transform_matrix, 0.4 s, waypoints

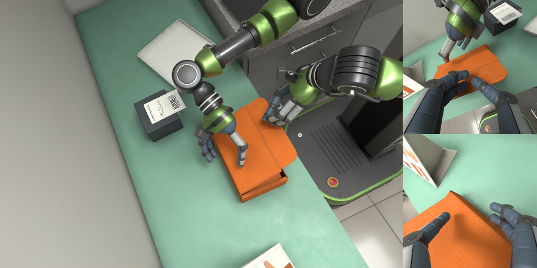R 596 6 905, 19 58 -79, 63 -69 -36, 72, tips 0 -45 145, 12 44 146, -12 44 147. L 452 -20 975, 68 -4 -73, -41 -85 -34, 4, tips 0 11 145, 12 -10 146, -12 -10 146. Base. Camera 669 244 1656, -6 -40 -91, -90 42 -13
right matrix: 0.754 0.628 0.191 0.596 0.428 -0.691 0.583 0.006 0.498 -0.358 -0.790 0.905; gripper: 0.072; thumb: 0.000 -0.045 0.145; index: 0.012 0.044 0.146; middle: -0.012 0.044 0.147
left matrix: 0.606 -0.411 0.682 0.452 -0.532 -0.846 -0.037 -0.020 0.592 -0.340 -0.731 0.975; gripper: 0.004; thumb: 0.000 0.011 0.145; index: 0.012 -0.010 0.146; middle: -0.012 -0.010 0.146
base: 0.000 0.000 0.000

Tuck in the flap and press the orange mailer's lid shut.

right matrix: 0.686 0.664 0.298 0.579 0.508 -0.730 0.457 0.012 0.521 -0.162 -0.838 0.880; gripper: 0.073; index: 0.012 0.045 0.146; middle: -0.012 0.045 0.147
left matrix: 0.445 -0.308 0.841 0.408 -0.520 -0.853 -0.037 -0.018 0.729 -0.421 -0.540 0.891; thumb: 0.000 0.012 0.145; index: 0.012 -0.011 0.147; middle: -0.012 -0.011 0.147
